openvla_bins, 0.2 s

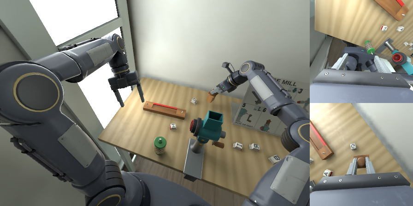R 357 -72 743, -29 32 90, 77 -47 42, 24. L -97 -6 533, 24 88 41, 97 -23 -9, 81. Base. Camera 1520, 0 -67 -74

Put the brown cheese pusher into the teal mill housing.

116 122 88 128 144 145 1 128 128 128 128 128 128 188 128 128 128
